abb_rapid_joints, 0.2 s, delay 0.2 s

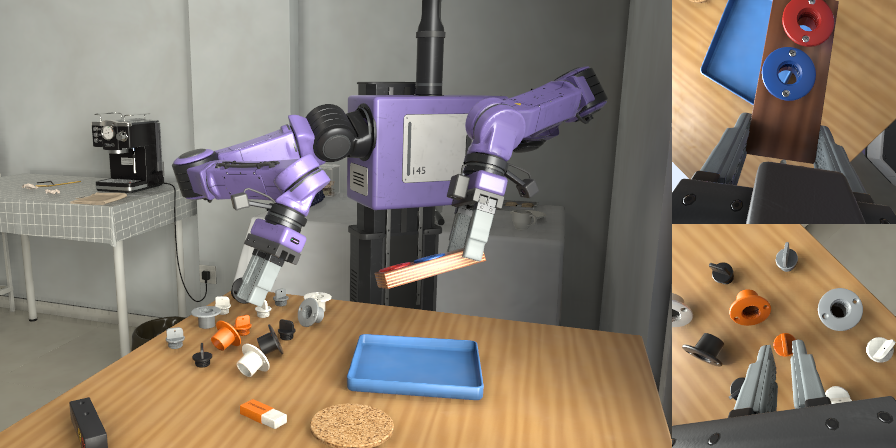R joints 150 108 27 127 2 123 52, 399 -497 63, 16 -47 -87, -94 -33 0, 19. L joints 110 -9 70 63 -46 -66 -18, 543 -187 146, 20 -34 -92, -95 16 -27, 63. Torso joints 683. Camera 1406 -712 406, -92 33 -21, 34 94 0
T_ROB_R: MoveAbsJ [149.8,107.7,26.8,126.6,2.4,122.6,51.7], vmax, fine, tool0;
T_ROB_R: g_MoveTo 19.0;
T_ROB_L: MoveAbsJ [109.5,-8.8,70.0,62.5,-46.5,-66.5,-17.6], vmax, fine, tool0;
T_ROB_L: g_MoveTo 63.5;
Set_torso [682.6];

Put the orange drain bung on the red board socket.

T_ROB_R: MoveAbsJ [150.9,109.5,22.9,123.1,2.4,116.7,53.3], vmax, fine, tool0;
T_ROB_L: MoveAbsJ [109.6,-8.6,70.0,62.8,-46.6,-66.3,-17.6], vmax, fine, tool0;
T_ROB_L: g_MoveTo 53.4;
